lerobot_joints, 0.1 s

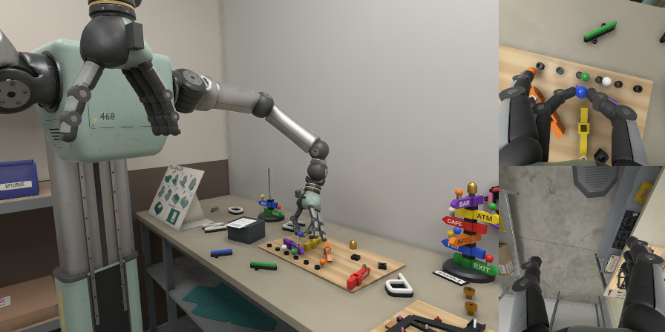R joints -37 142 61 118 -77 38 74, 444 -195 486, 0 0 -100, 0 100 0, 126, tips 0 -75 145, 23 74 147, 0 74 147, -23 74 147. L joints 42 86 -81 81 -56 31 77, 310 527 93, -4 -49 -87, -99 13 -2, 12, tips 0 15 144, 23 -79 145, 0 -15 147, -23 -84 143. Torso joints 936. Base. Camera 880 -448 485, -63 77 -13, 78 63 -4
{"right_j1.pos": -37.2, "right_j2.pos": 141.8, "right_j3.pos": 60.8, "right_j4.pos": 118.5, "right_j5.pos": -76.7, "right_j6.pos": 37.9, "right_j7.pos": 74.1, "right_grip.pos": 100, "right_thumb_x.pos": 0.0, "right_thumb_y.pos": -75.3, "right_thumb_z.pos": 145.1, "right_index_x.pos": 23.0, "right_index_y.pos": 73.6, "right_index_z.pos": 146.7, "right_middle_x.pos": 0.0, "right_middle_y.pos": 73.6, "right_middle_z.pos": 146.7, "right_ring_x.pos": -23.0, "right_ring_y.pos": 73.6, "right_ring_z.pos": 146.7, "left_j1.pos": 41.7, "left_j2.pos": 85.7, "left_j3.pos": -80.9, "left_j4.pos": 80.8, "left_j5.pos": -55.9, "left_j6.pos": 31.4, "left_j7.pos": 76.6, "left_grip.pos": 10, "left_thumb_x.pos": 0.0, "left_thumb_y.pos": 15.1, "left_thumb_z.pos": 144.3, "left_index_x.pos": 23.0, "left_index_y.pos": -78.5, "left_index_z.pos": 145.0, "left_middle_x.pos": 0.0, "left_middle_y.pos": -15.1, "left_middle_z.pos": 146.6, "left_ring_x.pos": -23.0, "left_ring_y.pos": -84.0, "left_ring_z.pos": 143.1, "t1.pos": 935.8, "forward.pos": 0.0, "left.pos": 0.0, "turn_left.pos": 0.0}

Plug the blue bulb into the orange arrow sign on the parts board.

{"right_j1.pos": -37.2, "right_j2.pos": 141.8, "right_j3.pos": 60.7, "right_j4.pos": 118.4, "right_j5.pos": -76.7, "right_j6.pos": 37.9, "right_j7.pos": 74.1, "right_grip.pos": 100, "right_thumb_x.pos": 0.0, "right_thumb_y.pos": -75.3, "right_thumb_z.pos": 145.1, "right_index_x.pos": 23.0, "right_index_y.pos": 73.6, "right_index_z.pos": 146.8, "right_middle_x.pos": 0.0, "right_middle_y.pos": 73.6, "right_middle_z.pos": 146.8, "right_ring_x.pos": -23.0, "right_ring_y.pos": 73.6, "right_ring_z.pos": 146.8, "left_j1.pos": 39.9, "left_j2.pos": 84.8, "left_j3.pos": -78.9, "left_j4.pos": 78.2, "left_j5.pos": -47.9, "left_j6.pos": 32.1, "left_j7.pos": 92.7, "left_grip.pos": 0, "left_thumb_x.pos": 0.0, "left_thumb_y.pos": -17.0, "left_thumb_z.pos": 125.0, "left_index_x.pos": 23.0, "left_index_y.pos": -78.7, "left_index_z.pos": 145.0, "left_middle_x.pos": 0.0, "left_middle_y.pos": 32.9, "left_middle_z.pos": 111.6, "left_ring_x.pos": -23.0, "left_ring_y.pos": -89.5, "left_ring_z.pos": 139.3, "t1.pos": 935.7, "forward.pos": 0.0, "left.pos": 0.0, "turn_left.pos": 0.0}
